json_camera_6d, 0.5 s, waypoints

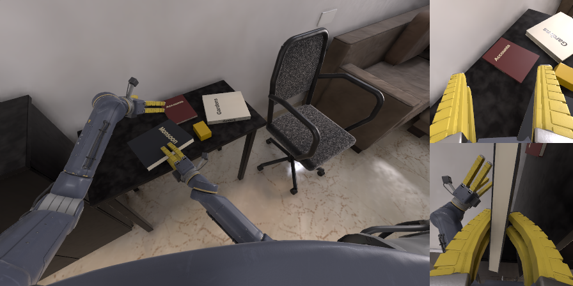R -194 28 744, -66 -60 45, 0 60 80, 20. L -297 -183 835, 25 -27 93, 95 25 -19, 110. Camera 736, 0 -60 -80
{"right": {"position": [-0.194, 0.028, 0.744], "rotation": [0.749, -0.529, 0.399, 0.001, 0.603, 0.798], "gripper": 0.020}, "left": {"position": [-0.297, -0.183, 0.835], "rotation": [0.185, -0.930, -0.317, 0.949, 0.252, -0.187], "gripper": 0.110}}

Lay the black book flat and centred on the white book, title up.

{"right": {"position": [-0.052, -0.081, 0.819], "rotation": [0.907, -0.334, 0.257, -0.012, 0.590, 0.808], "gripper": 0.002}, "left": {"position": [-0.297, -0.183, 0.835], "rotation": [0.185, -0.930, -0.317, 0.949, 0.252, -0.187], "gripper": 0.110}}
